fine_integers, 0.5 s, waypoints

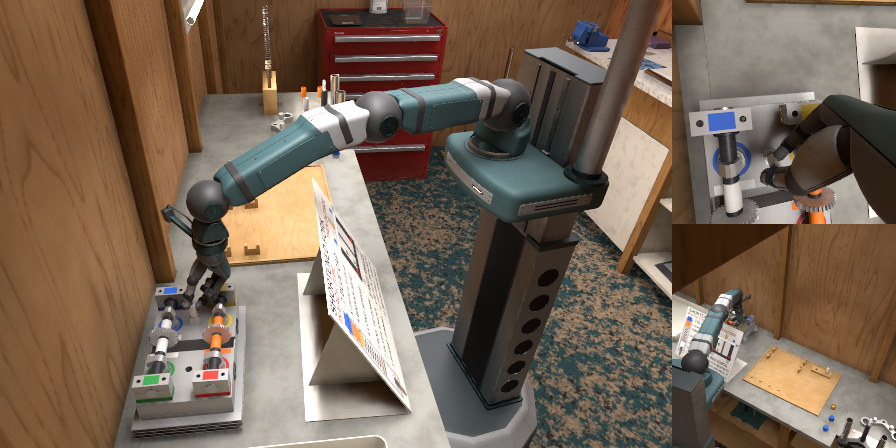R 787 146 131, 58 34 -74, -62 -42 -67, 7, tips 17 30 125, 16 59 125, 7 46 63. Base. Camera 736 914 846, -25 -78 -58, -96 29 2
78666,14609,13052,-21742,11771,-4906,688,1673,3036,12540,1576,5893,12480,685,4555,6266,0,0,0

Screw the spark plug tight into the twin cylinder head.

79089,14536,13445,-24638,-1439,-2083,1225,1515,2619,12547,1574,6206,12483,682,4563,6265,-5,0,0
